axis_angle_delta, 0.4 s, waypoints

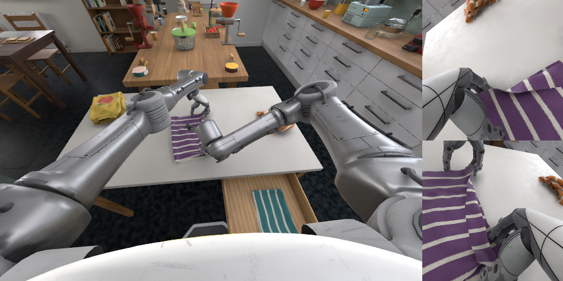R 521 -14 826, -6 32 -94, 74 -62 -26, 53, tips 13 16 134, 25 86 136, 7 85 135, -11 85 131. L 771 16 826, -5 33 -94, -17 93 33, 53, tips 13 -15 134, 24 -84 134, 6 -86 134, -11 -86 132. Base. Camera 130 -7 1417, 60 -5 -80, -9 -100 0

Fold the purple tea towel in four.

right position: 0.5 -0.5 -0.2; rotation: -0.98 -0.19 0.01 1.9; gripper: 5.5; thumb: 0.0 0.0 0.0; index: 0.0 0.0 0.0; middle: -0.1 0.3 0.1; ring: -0.1 0.6 0.0
left position: 0.0 -0.6 -0.2; rotation: -0.99 -0.13 0.02 1.9; gripper: 5.9; thumb: 0.0 0.0 0.0; index: 0.0 -0.9 0.0; middle: 0.0 -0.4 0.0; ring: 0.0 0.0 0.0
base: 0.0 0.0 0.0
